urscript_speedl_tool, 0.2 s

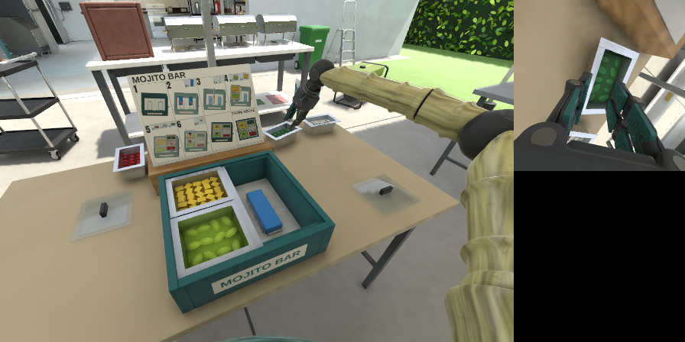R 157 404 855, -29 90 32, -58 -44 68, 33. Base. Head -8 39. Camera 536, 0 63 78, 100 0 0

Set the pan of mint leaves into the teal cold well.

speedl(in_tool([-0.040, -0.042, 0.131, 0.02, -0.04, 0.11]), a=5)
rq_move(180)
set_base([0.000, 0.000, 0.00])
set_head([0.00, 0.00])
